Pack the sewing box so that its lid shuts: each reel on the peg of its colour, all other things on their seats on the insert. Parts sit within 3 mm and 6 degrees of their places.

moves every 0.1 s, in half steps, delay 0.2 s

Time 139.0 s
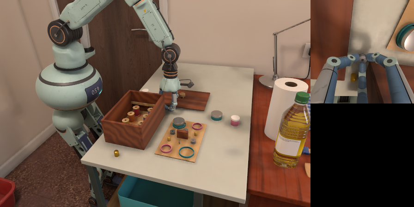C531 R503649487494599491440489421015t500484646i515509646m488507646e460519511

R500400488500504500500t500514493i481490489
R502406473500510500500m517489489
R506440445502520502500
R512474415502528500500
R512508399502532500500
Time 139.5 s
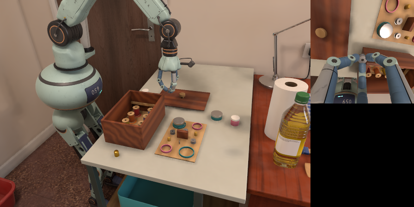C531 R504624483494599492435490424015t500484646i514509646m488506646e449505514

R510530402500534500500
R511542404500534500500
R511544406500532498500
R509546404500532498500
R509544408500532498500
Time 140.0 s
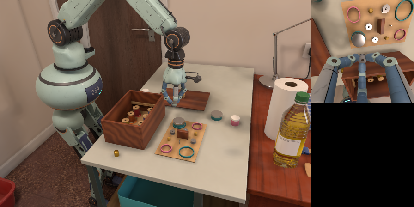C531 R507629457492600496415491447015t500484646i514509646m488506646e452515500

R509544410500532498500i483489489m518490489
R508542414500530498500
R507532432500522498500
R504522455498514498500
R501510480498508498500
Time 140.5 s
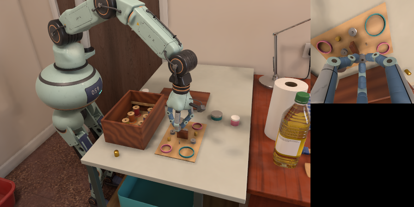C531 R509640433492600499404492474015t500484646i514508646m488506646e456536485

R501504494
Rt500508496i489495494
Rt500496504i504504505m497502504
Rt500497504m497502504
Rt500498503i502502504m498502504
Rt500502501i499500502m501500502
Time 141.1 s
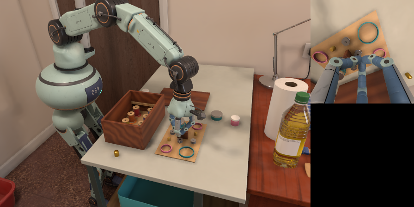C531 R510642429493600499403493479000t500492643i507503641m495502642e456543481

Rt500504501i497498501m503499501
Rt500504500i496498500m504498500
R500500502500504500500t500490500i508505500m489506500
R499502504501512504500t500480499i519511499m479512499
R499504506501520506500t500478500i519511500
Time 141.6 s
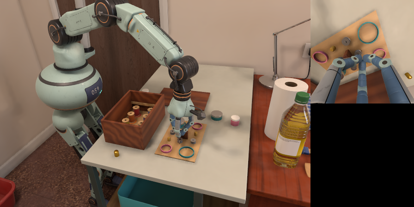C531 R510642429493600499403493479001t500491647i508505647m494504647e456542481

R497506508499526508500t500486500
R497506508499528510500i506503500
R497506510499528510500
R497504508499526508500
R497504507499520506500
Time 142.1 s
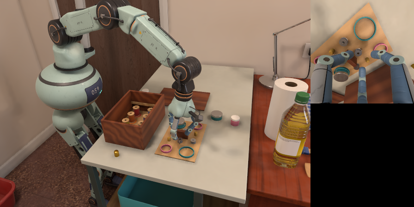C531 R509643431487599500401487498046t500469647i527516647m474515646e457546481

R499504504501512504500
hold
hold
R500512500
R500526500500502500500
